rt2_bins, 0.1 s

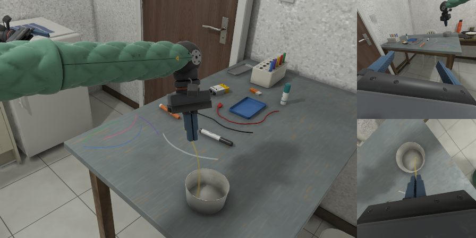R 821 -838 165, -19 -34 -92, -87 50 0, 3. L 870 49 195, 40 -91 -7, -86 -35 -36, 110. Camera 292 -1208 636, 66 52 -54, 64 -77 4

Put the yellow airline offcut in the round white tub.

0 125 123 116 131 126 134 255 128 128 128 128 128 128 0
